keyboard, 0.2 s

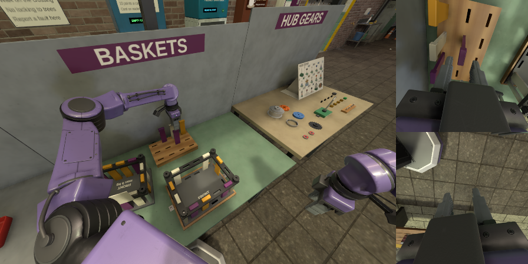R 369 459 136, 0 100 0, 66 0 75, 38. L -135 519 570, 0 100 0, 51 0 -86, 34. Base. Camera 1510, 0 71 71, 100 0 0

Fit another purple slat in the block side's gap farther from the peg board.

L> f19 k1
